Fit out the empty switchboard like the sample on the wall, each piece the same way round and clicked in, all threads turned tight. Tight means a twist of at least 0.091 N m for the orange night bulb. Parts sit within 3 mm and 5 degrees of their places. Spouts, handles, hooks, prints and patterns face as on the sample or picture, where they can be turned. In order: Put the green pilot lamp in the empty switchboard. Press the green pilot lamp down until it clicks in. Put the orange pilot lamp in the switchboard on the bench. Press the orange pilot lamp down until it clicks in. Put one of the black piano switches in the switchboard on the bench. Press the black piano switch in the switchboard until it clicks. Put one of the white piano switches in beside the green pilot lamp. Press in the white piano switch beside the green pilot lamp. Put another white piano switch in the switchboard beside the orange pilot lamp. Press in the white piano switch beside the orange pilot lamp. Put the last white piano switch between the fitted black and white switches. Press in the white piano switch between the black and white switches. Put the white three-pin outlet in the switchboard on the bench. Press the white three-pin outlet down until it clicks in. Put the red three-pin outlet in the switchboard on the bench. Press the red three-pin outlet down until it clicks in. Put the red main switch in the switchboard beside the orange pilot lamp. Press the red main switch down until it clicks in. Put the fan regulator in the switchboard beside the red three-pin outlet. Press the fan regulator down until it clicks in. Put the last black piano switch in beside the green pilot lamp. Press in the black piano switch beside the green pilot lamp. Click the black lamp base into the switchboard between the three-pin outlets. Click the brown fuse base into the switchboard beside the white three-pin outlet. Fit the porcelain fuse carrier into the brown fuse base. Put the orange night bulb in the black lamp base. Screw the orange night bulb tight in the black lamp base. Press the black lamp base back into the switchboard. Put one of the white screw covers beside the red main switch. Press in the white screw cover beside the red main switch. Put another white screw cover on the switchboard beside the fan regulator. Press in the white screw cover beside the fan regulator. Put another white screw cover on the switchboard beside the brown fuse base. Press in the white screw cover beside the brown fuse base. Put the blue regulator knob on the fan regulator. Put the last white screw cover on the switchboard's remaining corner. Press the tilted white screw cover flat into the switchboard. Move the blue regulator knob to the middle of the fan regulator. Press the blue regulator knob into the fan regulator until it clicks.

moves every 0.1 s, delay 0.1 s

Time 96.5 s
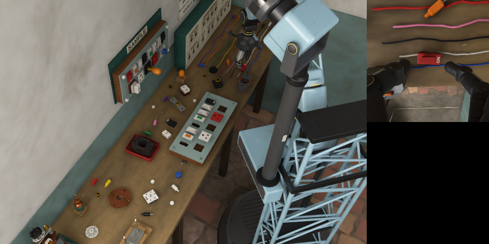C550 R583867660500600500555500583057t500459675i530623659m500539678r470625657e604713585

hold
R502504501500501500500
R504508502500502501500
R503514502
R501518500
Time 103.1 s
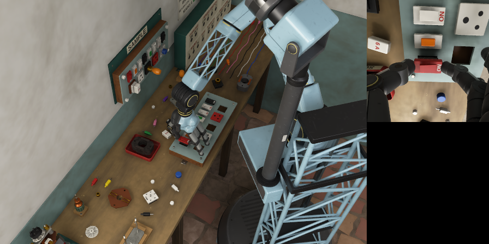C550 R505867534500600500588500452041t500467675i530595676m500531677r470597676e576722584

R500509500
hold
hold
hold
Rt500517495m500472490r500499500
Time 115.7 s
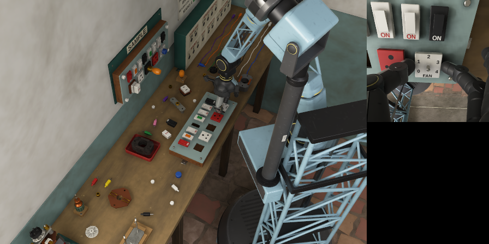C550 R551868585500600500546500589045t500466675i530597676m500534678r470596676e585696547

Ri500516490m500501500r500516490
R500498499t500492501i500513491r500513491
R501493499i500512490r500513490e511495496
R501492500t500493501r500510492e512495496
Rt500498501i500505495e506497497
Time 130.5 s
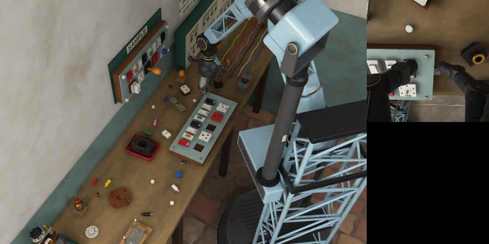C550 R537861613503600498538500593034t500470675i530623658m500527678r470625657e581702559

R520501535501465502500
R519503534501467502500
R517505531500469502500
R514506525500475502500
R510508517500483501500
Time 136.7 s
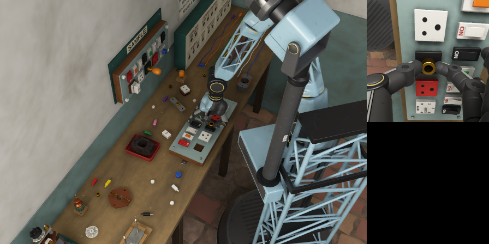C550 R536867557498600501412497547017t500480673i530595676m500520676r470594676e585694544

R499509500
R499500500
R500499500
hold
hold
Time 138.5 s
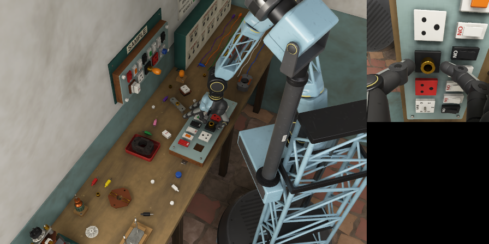C550 R536867557497600501412497547042t500466676i530621660m500532678r470621660e587694543

R500491500i500504497r500503497
R500487501r500502498
R498486502500499500500
R494488511500494500500
R489491523500488500500
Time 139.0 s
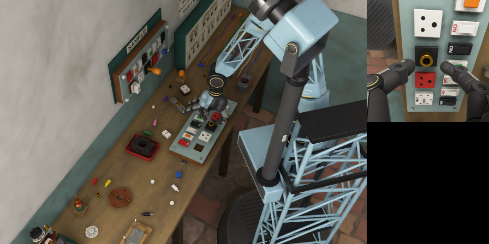C550 R535860559497600502410496543042t500467676i530625657m500532678r470624657e593691541

R483495537499482499500
R476499550499476499500
R473501557500472499500e499520547
R472501559501471499500
R472501559501470500500
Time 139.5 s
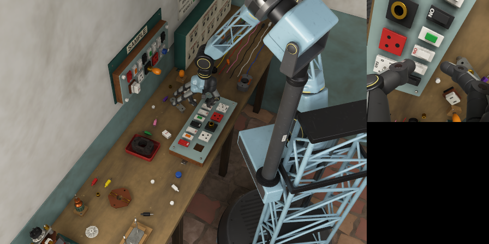C550 R523858586499600499400499499042t500467676i530625657m500532678r470625657e593700562

R472503559501470500500
R473508558501472499500
R474516553501474500500
R479520542501479500500
R487517528501486500500
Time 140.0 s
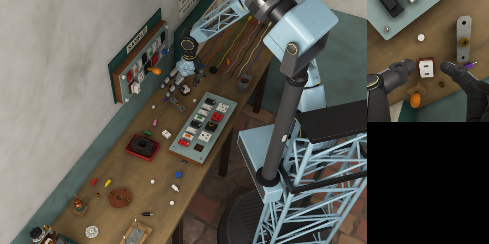C550 R510864615500600498413500451042t500467676i530625657m500532678r470625657e590718586

R493511514502492500500
R497505505
hold
hold
R501501499500500501500
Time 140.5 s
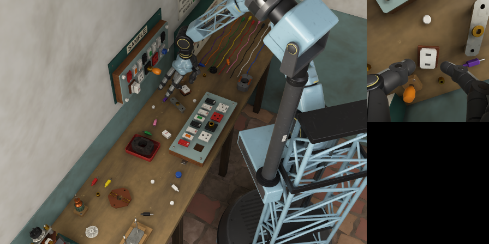C550 R508866619501600500417501444042t500467676i530625657m500532678r470625657e589721589

hold
hold
R498510500
R497518501500501500500
R498519501
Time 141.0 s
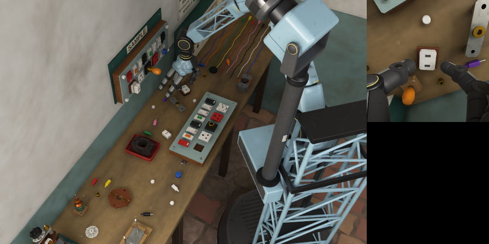C550 R507870619500600500417500445042t500467676i530625657m500532678r470625657e587723591

R500515500
R501509500
hold
hold
hold
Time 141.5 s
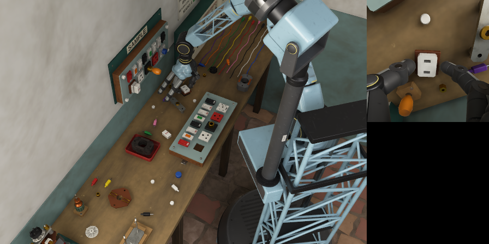C550 R507874619500600500416500445042t500467676i530625657m500532678r470625657e586725592

Rt500503500m500496500
Rt500506500m500493500
Rt500509500m500490500
Rt500504500m500497500
Rt500503499i500497502m500493498r500498502
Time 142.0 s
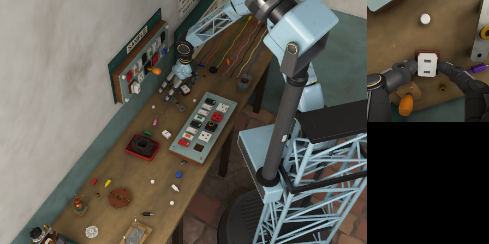C550 R507873619500600500416500445032t500471676i530625657m500527679r470625657e586725592

Ri500495504m500493497r500495504
R500497499t500506498i500495505m500491497r500494505
R501488497m500491498r500494505
R502477489500498500500t500507499i500494504m500491498r500495504
R505466476500496500500t500508498i500498501m500490497r500495503e517476481
R507468461500494500500i500498501m500489497r500496503
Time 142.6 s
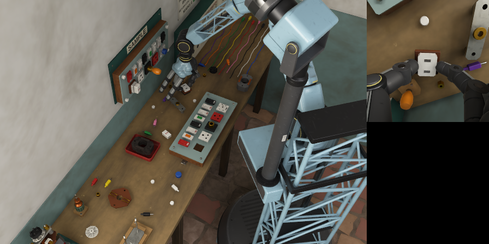C550 R508866616500600500418500443028t500472676i530617664m500523678r470617664e590718587

R509479449499492500500t500509498i500496503m500487496r500497502
R510491441499491500500t500510497i500494504m500486495r500497502
R511498439499490500500i500495504m500484495r500497502
R511500439499490500500t500511496i500496503m500483494r500497502
R511501439499490500500
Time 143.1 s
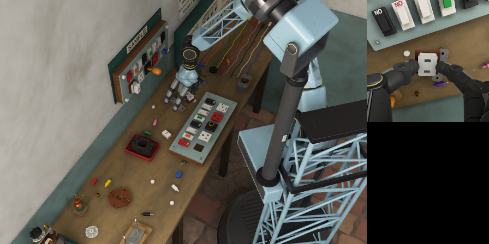C550 R512858586499600500428499431027t500473676i530612667m500523678r470611667e593706571

R511501438498490500500t500513496i500497502m500481493r500497502
R511501439498490500500i500497502m500479492r500497502
R511502439499490500500
R511501439499491500500t500514495i500497502m500477491r500497502
R510504441498491500500e495493483
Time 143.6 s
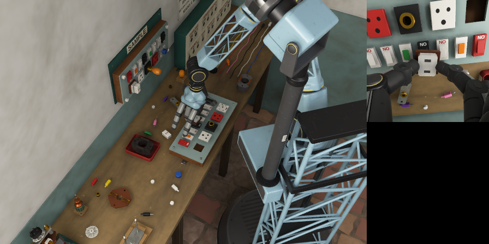C550 R517858553498600499442498419027t500473675i530608670m500523678r470608669e591699557

R509509445498491500500t500516495i500497501m500475490r500497502e490497488
R507512456498493500500t500517494i500498501m500474489r500497502
R505512470499495500500i500497501m500473489r500497502
R503510484t500518494i500497502m500471488r500497502
R501505494499499500500
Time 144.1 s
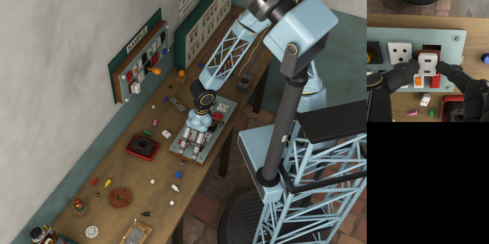C550 R521862529499600498453497412026t500474675i530604672m500523678r470604672e583698552

Rt500519493i500497502m500469486r500498501
hold
Rt500520493i500497501m500467485r500498501
R499503500t500521492i500497501m500466484r500497501
R499504500i500497501m500465483
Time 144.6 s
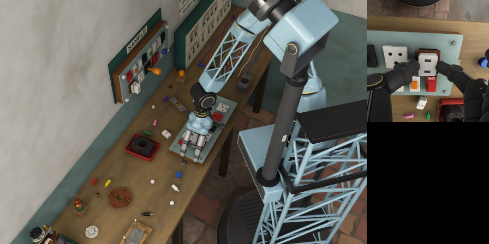C550 R521863529499600497453497412026t500474675i530599674m500523678r470601674e583699552

R498508499t500522491i500497501m500464482r500496501
R499514499
R500514500i500498501r500497501
hold
hold
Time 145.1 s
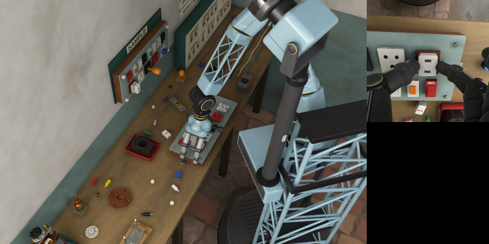C550 R521867528499600497453496412026t500474675i530596676m500523678r470596675e579701553

hold
R500502500
R500505500t500527489i500501500m500457477r500501500
R500510500t500528488i500503499m500456476r500503499
R500515500i500504498m500455475r500504499
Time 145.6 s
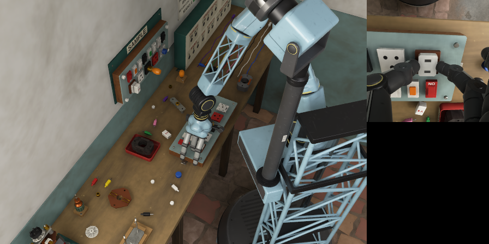C550 R521868528498600497453496412026t500475675i530596676m500523678r470596675e578701553

R500520500t500529487r500503499
R500522501t500531487m500455476r500502499
Rt500531487m500454476
R498502500500500500500
R498502500t500531487m500452475
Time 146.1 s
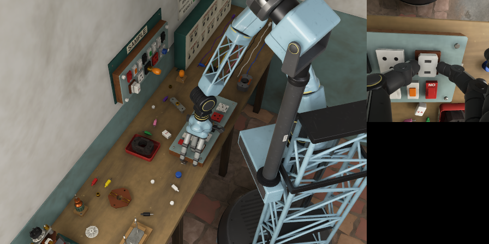C550 R521868529498600496453495412026t500475674i530599674m500524677r470600674e579701554

Rt500532486i500499500m500450472r500499500
hold
Rt500533484i500499501m500449470r500498501
Rt500519493m500469487r500500501
Rt500502499i500501500m500497499r500501500
Rt500499500m500501500
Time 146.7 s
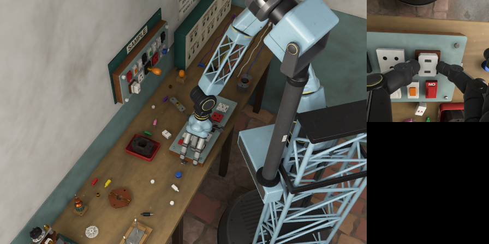C550 R521868529498600496453495412026t500475674i530599675m500524677r470599674e579701554

Ri500500499
Rt500499500m500501500
Rm500502500
Rt500497500m500505501
Rt500497500m500505501
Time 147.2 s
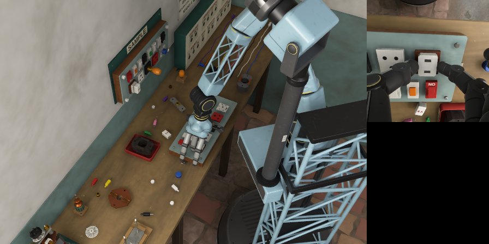C550 R521868529498600496453496412030t500472674i530598674m500525677r470599674e578701554

Rt500496500
Rm500501500
R500499500t500497501
R500493500m500499500
R500487500t500499501i500504499m500501500r500503498
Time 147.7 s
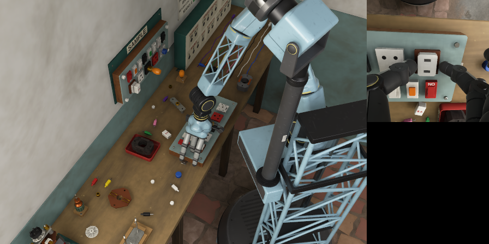C550 R520867529498600496453496412038t500468674i530599674m500529678r470599674e580701553

R500486500500502500500t500500501i500511494r500514492
R498488501500506500500i500515491r500516490
R494491503500513500500i500516490r500516489
R491494505500521499500t500499500i500512492r500512490
R488498507500529499500i500510492r500509493
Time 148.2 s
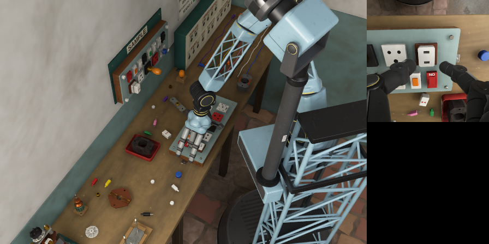C550 R519860530497600497441496419039t500468675i530617664m500530678r470617663e584697549

R485501509500533500500r500506495
R485501509500535500500i500505496
R485501509501535499500
R485501508501535499500
R484501508500535500500
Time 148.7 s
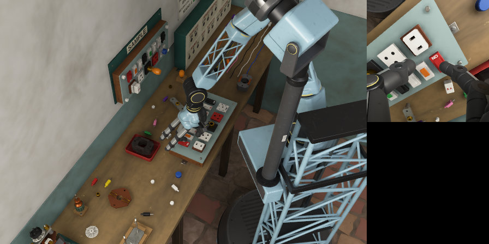C550 R511860535498600499404497471040t500467675i530625657m500530678r470624657e578697543

R485501509500535500500
R485501509500535500500
R485501508500535500500
R486501508500535499500
R485501509500535499500
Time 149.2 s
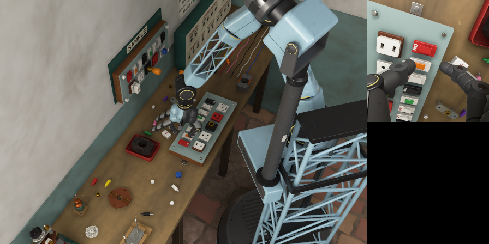C550 R502860539498600500407498538040t500467675i530625657m500530678r470624657e571699539

R484501508500535500500
R485501508500535500500
R485501509500535500500
R485501509500535500500
R485502509500535500500
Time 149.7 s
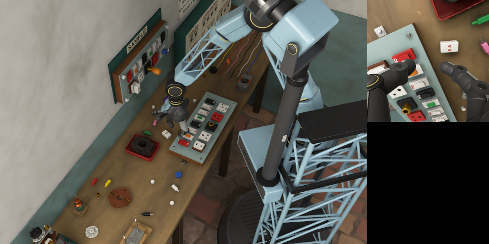C550 R494860545500600500452500588040t500467675i530625657m500530678r470624657e565701534

R485504509500535500500
R485510509500534500500
R486519508500532500500
R489523506500526500500
R493520504500518500500e485509502
